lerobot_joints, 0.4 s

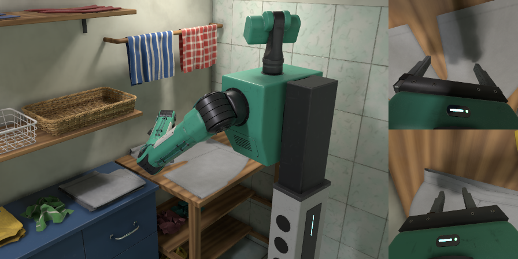R joints 40 24 -31 78 36 -97 87, 692 -270 65, 12 1 -99, -89 -43 -12, 44. L joints 46 14 -53 79 44 -99 117, 627 72 44, -1 -1 -100, 94 -33 0, 110. Torso joints 690. Base. Camera -807 1035 894, 73 -57 -38, -62 -78 0
{"right_j1.pos": 40.5, "right_j2.pos": 23.9, "right_j3.pos": -31.4, "right_j4.pos": 78.2, "right_j5.pos": 35.7, "right_j6.pos": -97.1, "right_j7.pos": 87.2, "right_grip.pos": 40, "left_j1.pos": 46.1, "left_j2.pos": 14.0, "left_j3.pos": -53.0, "left_j4.pos": 79.1, "left_j5.pos": 43.7, "left_j6.pos": -99.4, "left_j7.pos": 117.2, "left_grip.pos": 100, "t1.pos": 690.0, "forward.pos": 0.0, "left.pos": 0.0, "turn_left.pos": 0.0}

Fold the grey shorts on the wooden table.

{"right_j1.pos": 48.8, "right_j2.pos": 17.3, "right_j3.pos": -30.3, "right_j4.pos": 59.5, "right_j5.pos": 32.7, "right_j6.pos": -95.8, "right_j7.pos": 94.2, "right_grip.pos": 35, "left_j1.pos": 51.2, "left_j2.pos": 10.6, "left_j3.pos": -50.6, "left_j4.pos": 63.6, "left_j5.pos": 42.9, "left_j6.pos": -94.8, "left_j7.pos": 121.4, "left_grip.pos": 100, "t1.pos": 689.6, "forward.pos": 0.0, "left.pos": -0.1, "turn_left.pos": 0.0}
